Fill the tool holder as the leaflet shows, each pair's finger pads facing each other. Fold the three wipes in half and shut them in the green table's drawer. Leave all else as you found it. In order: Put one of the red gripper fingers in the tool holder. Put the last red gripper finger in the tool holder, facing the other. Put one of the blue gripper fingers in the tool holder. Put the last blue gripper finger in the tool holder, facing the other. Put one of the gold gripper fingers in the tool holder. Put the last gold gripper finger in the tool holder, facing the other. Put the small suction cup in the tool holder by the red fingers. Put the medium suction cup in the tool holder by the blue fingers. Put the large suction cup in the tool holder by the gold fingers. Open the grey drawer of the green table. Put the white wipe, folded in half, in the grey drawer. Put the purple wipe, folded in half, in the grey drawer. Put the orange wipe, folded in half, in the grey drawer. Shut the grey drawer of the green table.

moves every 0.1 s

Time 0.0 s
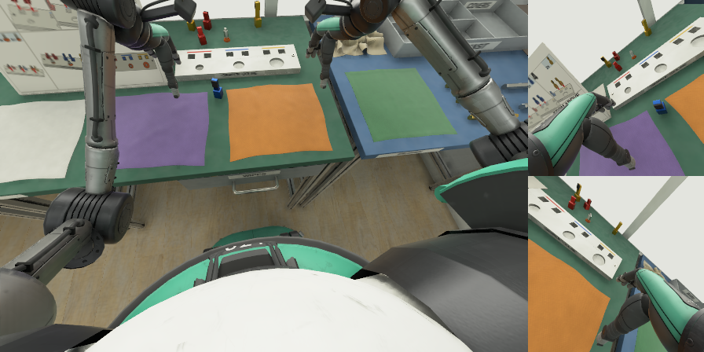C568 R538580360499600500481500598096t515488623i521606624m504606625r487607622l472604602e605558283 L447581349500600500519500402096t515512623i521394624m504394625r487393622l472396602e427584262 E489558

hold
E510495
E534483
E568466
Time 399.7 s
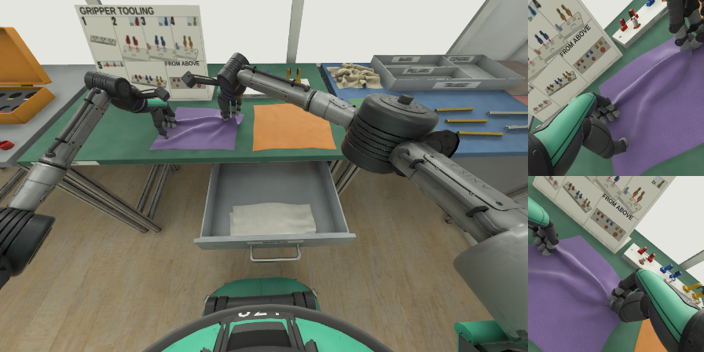C555 R467597377486599497477499597000t514544622i521554626m504553625r487548622l472550609e545546300 L419604369500600494498494400043t515483624i521426625m504425625r488423622l472421610e400570267 E497546

L500503504i500493501
L500503504i500492501m499496501
L500503504i500492500
L500504504m500496500
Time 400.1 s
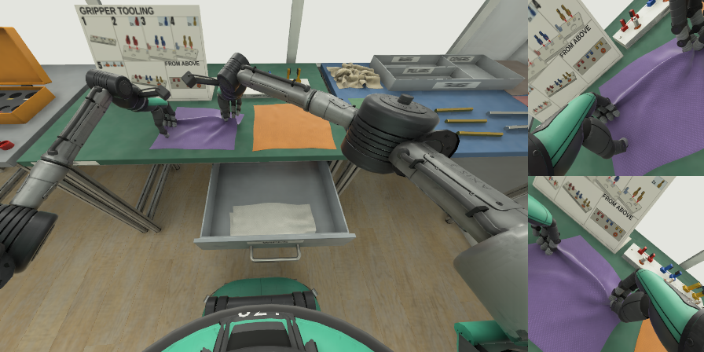C555 R467597377486599497477500597000t514544622i521554626m504553625r487548622l472550609e545546300 L419604370500600494498494400044t515483624i521424625m503424625r488423622l472421610e401570268 E497546

L500504504
L500503504m500496501
L500503505
hold
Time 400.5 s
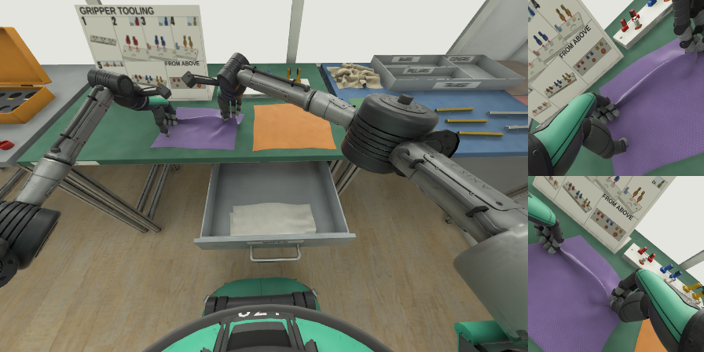C555 R467597377486599497477500597000t514544622i521554626m504553625r487548622l472550609e545546300 L419604371500600494498494400044t515483624i521424625m504424625r488423622l472421610e402570269 E497546

L499503503i500493501
Lm500496501
hold
hold
L500501501t500496501i500501501m500502501r500504500l500502500
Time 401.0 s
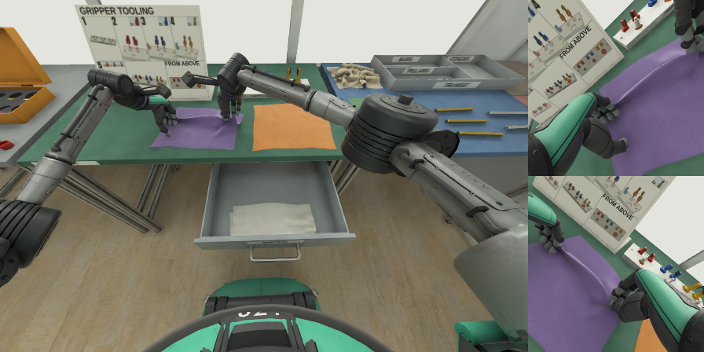C555 R467597377486599497477500597000t514544622i521554626m504553625r487548622l472550609e545546300 L419604372500600494497494400045t515483624i521423625m504423625r488423622l472421610e402570269 E497546

L500498501t500495500i500504500m500504500r500505500l500503500
L500493500i500506500m500505500r500505500l500503500
L500489499t500495500i500507500m500506500r500505500l500504500
L500487502501499500500i500505500m500505500
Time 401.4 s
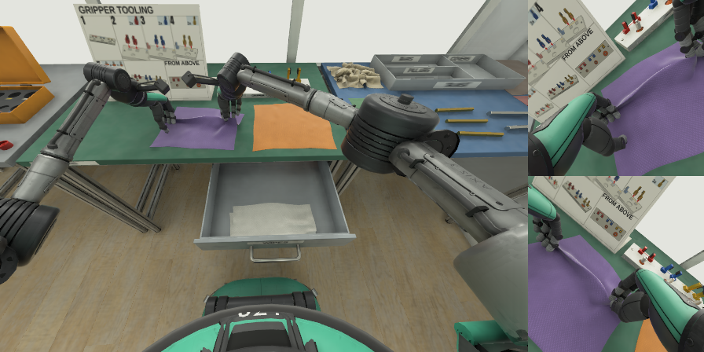C555 R467597377486599497477500597000t514544622i521554626m504553625r487548622l472550609e545546299 L419600372500600493498493400033t515477624i521430626m504429626r488430622l472426610e402569269 E497546

L500489507502498500500t500499500m500501500r500505500l500505500
L500491510502498500500t501490498i500507498m500504499r500506500l500508500
L500493510502498500500t500499500i500501500m500501500r500499500l500502500
L500496511502498500500r500498500
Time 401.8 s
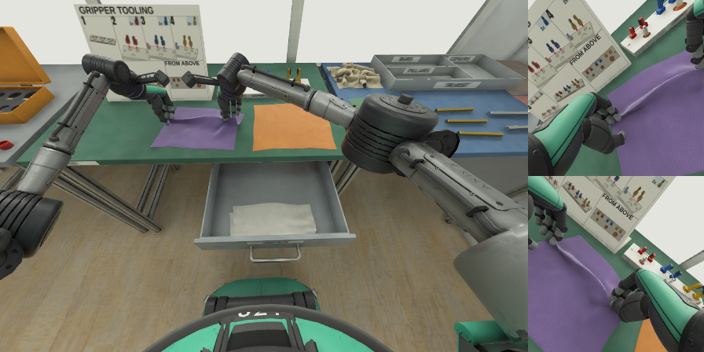C555 R467597377486599497477500597000t514544622i521554626m504553625r487548622l472550609e545546299 L419597376501600496501496400024t516472624i521434625m504432625r488433622l472431610e403567272 E497546

L499498512503499500500
L499500512503499501500
L499501511
L500503510502499500500
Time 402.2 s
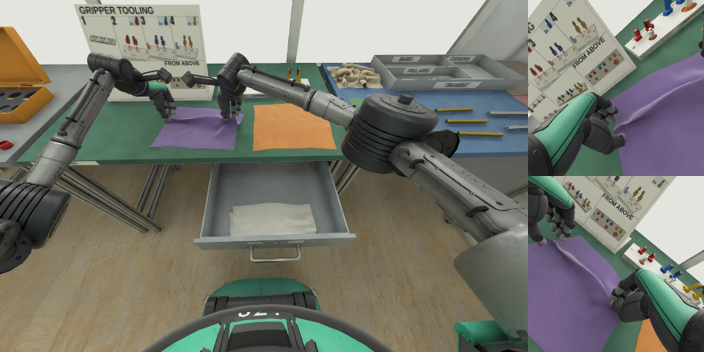C555 R467597377486599497477500597000t514544622i521554626m504553625r487548622l472550609e545546299 L418597381500600499502499400027t515474624i521432626m504432625r488431622l472430610e406566275 E497546

L500506508
L500509504
L500510501
L500510499
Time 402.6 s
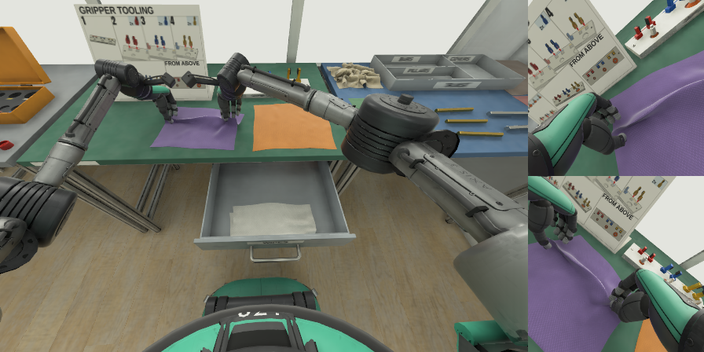C555 R467597377486599497477500597000t514544622i521554626m504553625r487548622l472550609e545546299 L419601383500600500503500400028t515474624i521432626m504432625r488431622l472430610e408566276 E497546

L500508499
hold
hold
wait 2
L500503500
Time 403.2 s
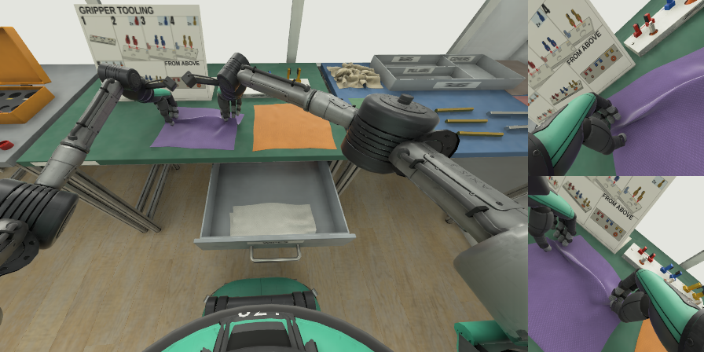C555 R467597377486599497477500597000t514544622i521554626m504553625r487548622l472550609e545546299 L419603383500600500503500400028t515474624i521432626m504432625r488431622l472430610e408567275 E497546

L500505500
L500504499
hold
Li500499500
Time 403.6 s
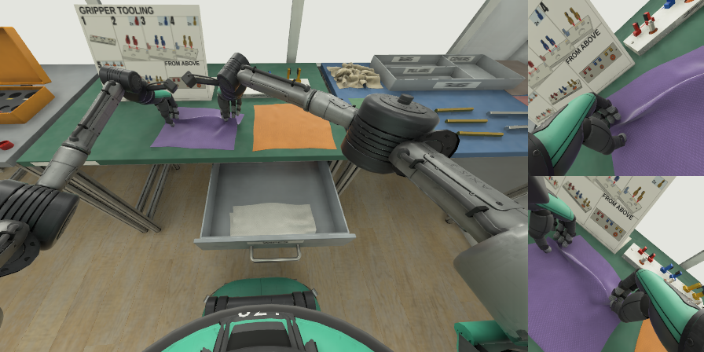C555 R467597377486599497477500597000t514544622i521554626m504553625r487548622l472550609e545546299 L419604383500600501503501400028t515474624i521432626m504431625r488431622l472430610e408568275 E497546

L500501500
Lt500497500i500504500m500503500r500503500l500503500
Lt500495500i500506500m500505500r500506500l500505500
Lm500505500l500505500
L500502499500500500500t500495500i500507500m500506500r500506500l500506500
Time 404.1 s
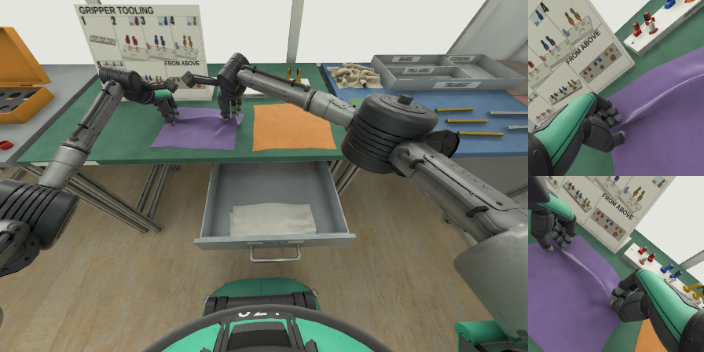C555 R467597377486599497477500597000t514544622i521554626m504553625r487548622l472550609e545546299 L419604383500600501503501400021t515470624i521435626m504435626r488436622l472434610e408568275 E497546

Lt500496500i500508499m500506500r500506500l500506500
Lt500496500i500508499m500506500r500506500l500506500
Lt500496500i500503499m500506500r500506500l501506500
Lt500496500m500506499r500506500l501506500
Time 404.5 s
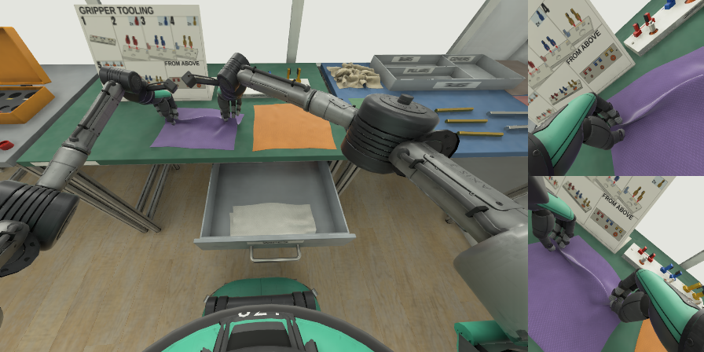C555 R467597377486599497477500597000t514544622i521554626m504553625r487548622l472550609e545546299 L419604383500600501503501400010t515466624i521442626m504440626r488443622l472441610e408568275 E497546

Lt500495500m500501499r500506500l500506500
L500502499t500495500r500506499l500506499
Lt500495500r500506499l500506499
Lt500494500
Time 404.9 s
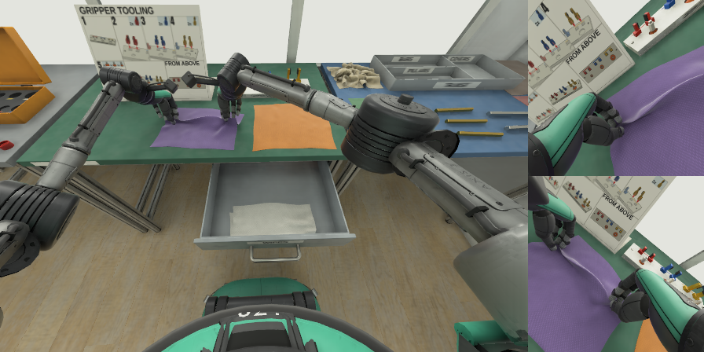C555 R467597377486599497477500597000t514544622i521554626m504553625r487548622l472550609e545546299 L419604383500600501503501400005t515461625i521440626m504441625r488452621l472450609e408568275 E497546

Lt500494500
Lt500493499r500501500
Lt500494499i500502500r500494500l500497501
Lt501487495i500507498m501503499l500494500
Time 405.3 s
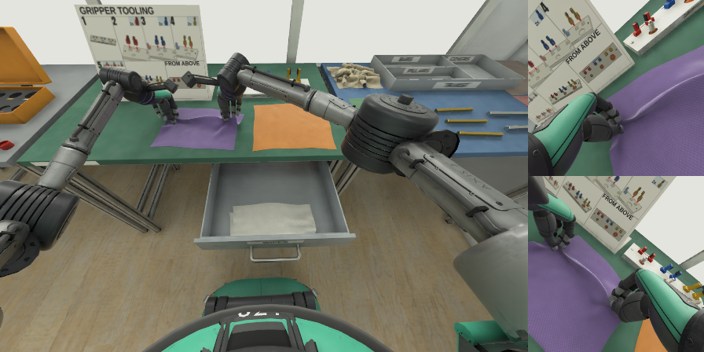C555 R467597377486599497477500597000t514544622i521554626m504553625r487548622l472550609e545546299 L419604383500600501503501400002t515457625i521440626m504441625r488450621l472449609e408568275 E497546

Lt502477490i500513496m501506498
Lt503472485i499516494m501508497l500497500
Lm500507497
Lt503473486
hold
L500501499
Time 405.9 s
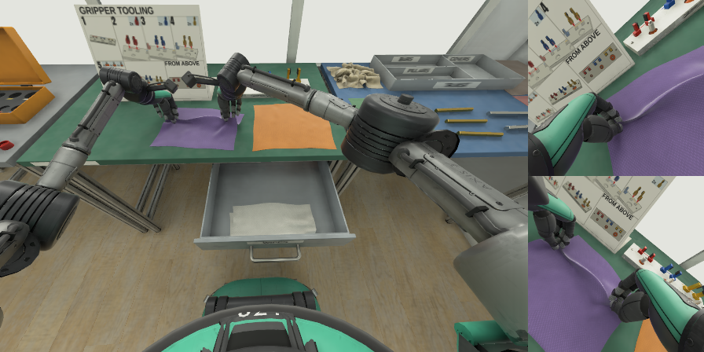C555 R467597377486599497477500597000t514544622i521554626m504553625r487548622l472550609e545546299 L419604383500600501503501400000t515455624i521442625m504444624r488447621l472445609e408568275 E497546

hold
hold
L500502499
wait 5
R500499500500501500500 L499500499
R500498500500502500500 L499498499500501499500
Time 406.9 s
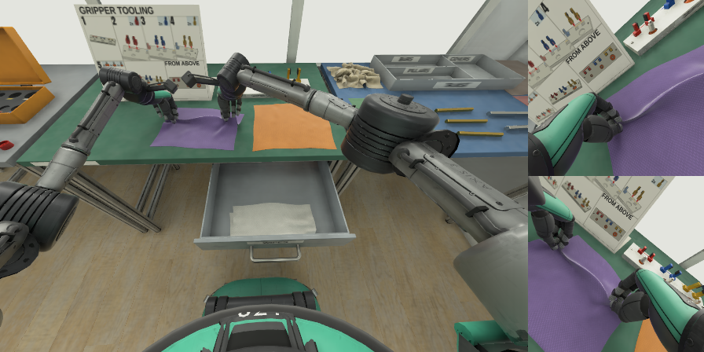C555 R467597377486599497477500597000t514544622i521554626m504553625r487548622l472550609e545546299 L419604382500600501502501400000t515455624i520442625m504444624r488447621l472445609e408568275 E497546

R500497500500503499500 L499495499500502499500
R500497499500504499500 L500493499500503499500
R500496499500505499500 L500491500500503499500
R500496499500505499500 L500492500499503498500
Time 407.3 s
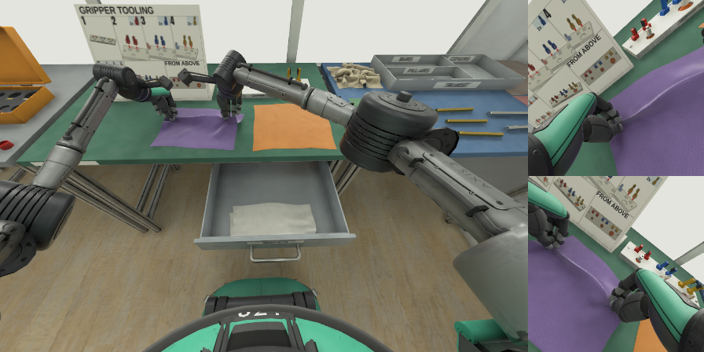C555 R467595377487599498484500599000t514544622i521554626m504553625r487548622l472550609e544545299 L419601382502600501498501400000t515455624i520442625m504444624r488447621l472445609e407567275 E497546

R500497500500505499500 L499492500499503498500
R500497500500505499500 L500492499500503499500
R500497500500505499500 L499492499500503499500
R500497500500505499500 L500492499500503498500
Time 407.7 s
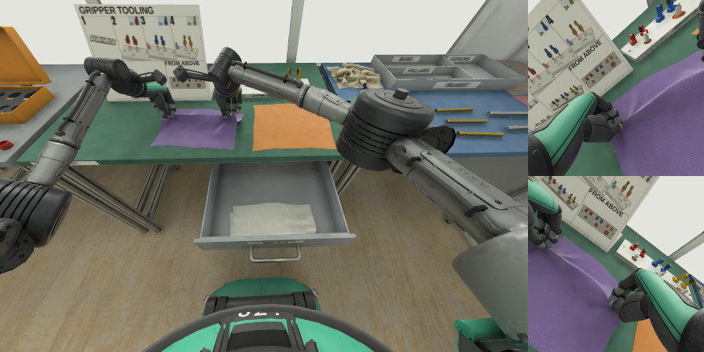C555 R467594377489599499491500600000t514544622i521554626m504553625r487548622l472550609e542544299 L418598382505600500494500400000t515455624i520442625m504444624r488447621l472445609e406566275 E497546

R500497499500505499500 L500492500500503498500
R500496499501504499500 L500492500500503499500
R500496500501504499500 L499492500500503499500
R501496500500505499500 L499491499500503498500
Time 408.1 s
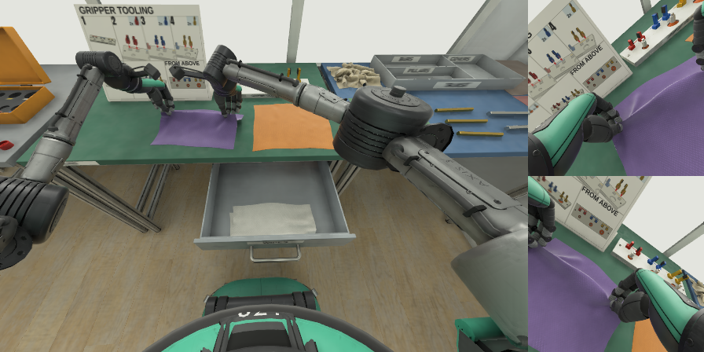C555 R467593377490599500498500600000t514544622i521554626m504553625r487548622l472550609e541544299 L418595382507600500489501401000t515455624i520441625m504444624r488447621l472445609e406564276 E497546

R501496500500505499500 L500492499499503498500
R500497499500504499500 L500493499499503499500
R500498499500504499500 L500494500500503499500
R500498500 L500495500
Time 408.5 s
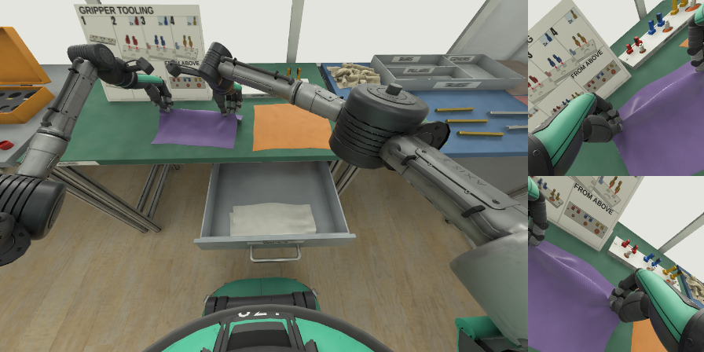C555 R467592377491600501504500600000t514544623i521554626m504553625r487548622l472550609e539543299 L418592382509600499485500401000t515455624i520441625m504444624r488447621l472445609e406563277 E497546

L500497500
R500499500500501500500
hold
hold
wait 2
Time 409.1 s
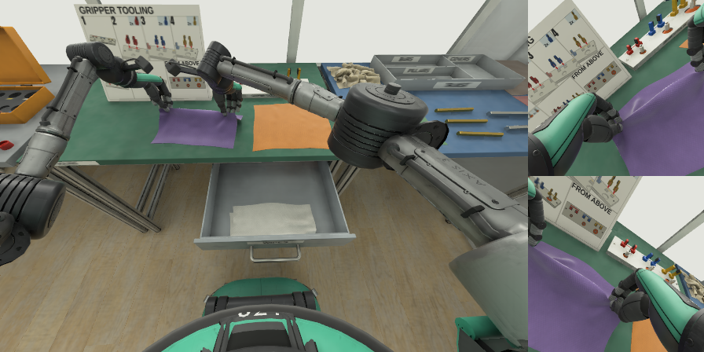C555 R467592377491600501505500600000t514544623i521554626m504553625r487548622l472550609e538542299 L418592382509600499485500401000t515455624i520441625m504444624r488447621l472445609e406563277 E497546

R500495499500499500500 L500495499
R501490499 L500489498e495495499
R501484499500499500500 L501483496500499500500
R501479499500498500500e505485503 L501480495500498500500
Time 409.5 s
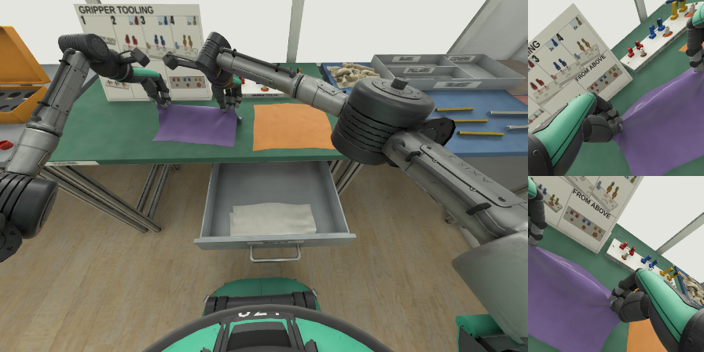C555 R467587376491600500504500600000t514544623i521554626m504553625r487548622l472550609e539541299 L419587381509600499486500401000t515455624i520441625m504444624r488447621l472445609e405561277 E497546

R501477499e505480503 L500477496500498500500
R502477499500499500500e504483502 L501477496499498500500
R501477499500498500500 L501477496
R501477499 L501478495500498500500
